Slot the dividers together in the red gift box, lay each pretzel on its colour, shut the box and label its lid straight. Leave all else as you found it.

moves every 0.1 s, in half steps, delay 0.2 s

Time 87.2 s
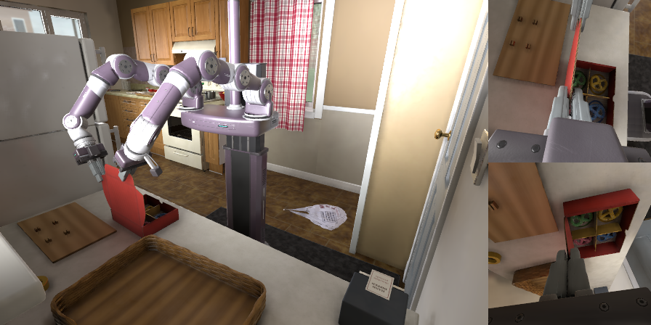C521 R371602466542585470559500581006e384502526 L403589445448577538559500581008e471501473

R516506515 L519516528506500499500
L519514526500500502500
L516510523495500505506
L513506518486500512500
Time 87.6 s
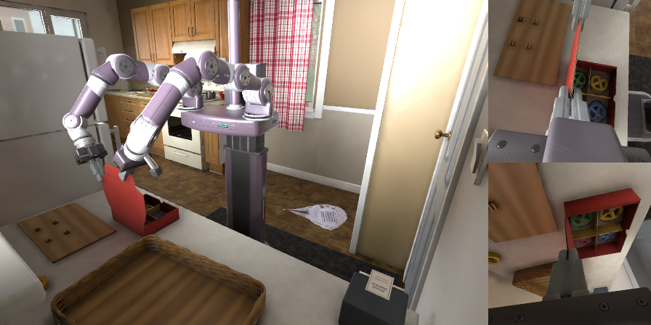C521 R371602466542586470559500581001e384502526 L403589445447576537559501581005e471500473

L507502513476500518500
L507500513470500522500
L510502514471500524500
L509502512469500524500
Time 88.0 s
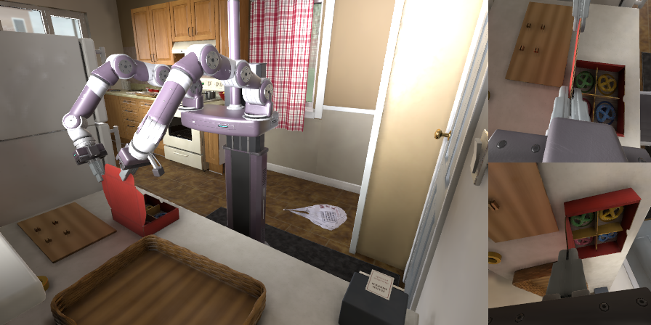C521 R371602466542586470559500581001e384502526 L403589446439575526557518580006e473493476

L509504510469500524500
R518508516503500495500 L507506511469500524500
L507506513469500524500
L507508513469502524500
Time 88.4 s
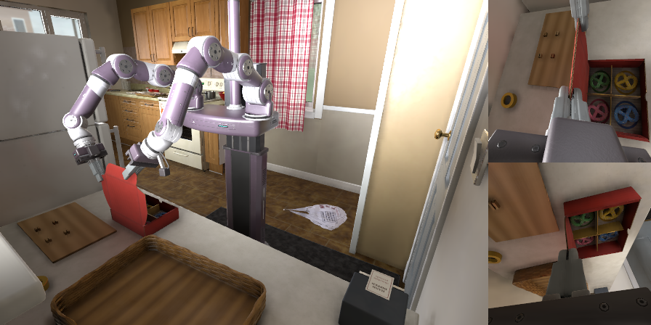C521 R371602466541586470558501581001e384502526 L404590447428568510552545573006e474490478

L507508511469502524500
R516506515 L506508509471500524500
L506508507471500524500
L506508507469500524500
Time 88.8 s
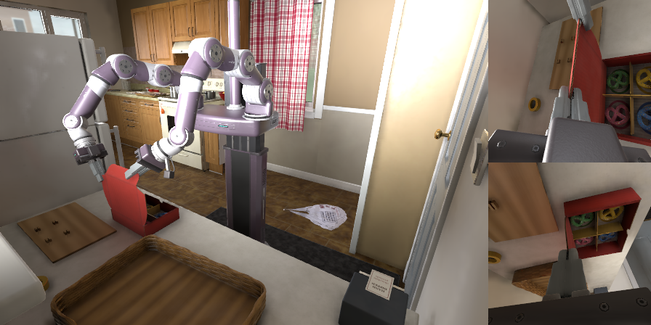C521 R371602466542586470558500581001e384502526 L404590448417556495542569559006e474494479

L506510507469502524500
L506510507469502524500
L504510507471500524500
L504510507471500524500
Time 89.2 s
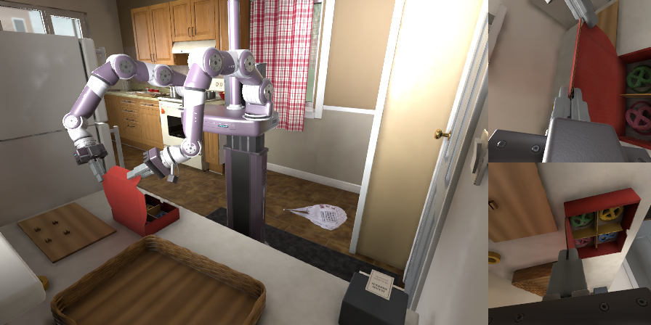C521 R371602466542586470558500581001e384502526 L405591448410541485531585543006e473500478

L504510507469500524500
L503510505469502524500
L503508505468502522500
L503508505470500522500
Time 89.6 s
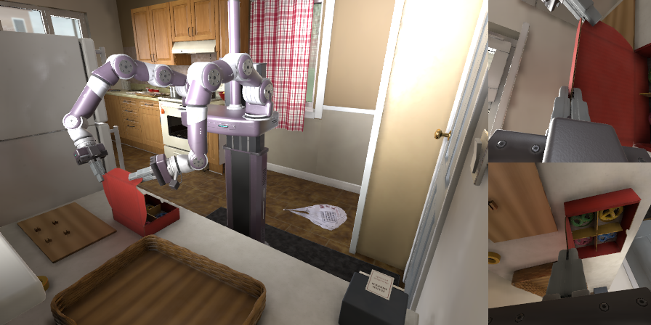C521 R371602466542586470558500581001e384502526 L405592449405521477516596522006e472511477

L503508505471500524500
L501510506471502524500
L503508505472502521500
L504506507479500515500
